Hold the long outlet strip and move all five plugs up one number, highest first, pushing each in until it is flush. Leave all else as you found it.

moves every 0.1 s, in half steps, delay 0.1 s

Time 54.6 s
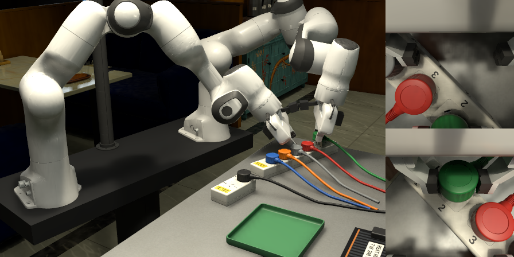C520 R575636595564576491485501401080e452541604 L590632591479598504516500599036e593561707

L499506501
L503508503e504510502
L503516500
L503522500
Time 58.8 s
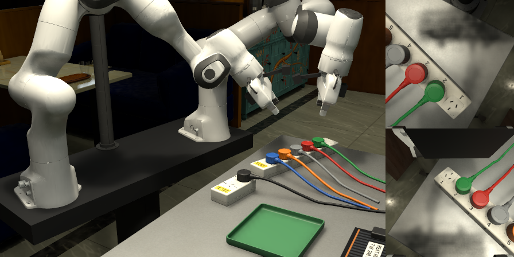C520 R562611603563577491484501401080e431525608 L593612597479598504515500599080e590555714

done
